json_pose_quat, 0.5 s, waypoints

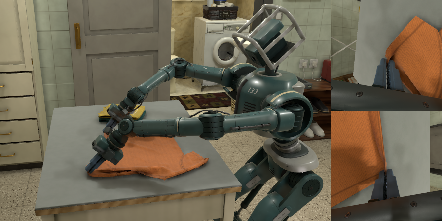R 693 -192 25, 66 4 -75, 75 4 66, 3. L 765 140 27, 70 3 -71, -71 -4 -70, 4. Base. Camera 724 1343 709, -18 -92 -36, -98 19 1
{"right": {"position": [0.693, -0.192, 0.025], "rotation": [0.241, 0.643, 0.679, 0.259], "gripper": 0.003}, "left": {"position": [0.765, 0.140, 0.027], "rotation": [0.274, -0.672, 0.636, -0.262], "gripper": 0.004}, "base": [0.000, 0.000, 0.000]}

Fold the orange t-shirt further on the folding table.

{"right": {"position": [0.701, -0.207, 0.024], "rotation": [0.241, 0.644, 0.679, 0.259], "gripper": 0.005}, "left": {"position": [0.773, 0.127, 0.026], "rotation": [0.274, -0.672, 0.636, -0.263], "gripper": 0.007}}
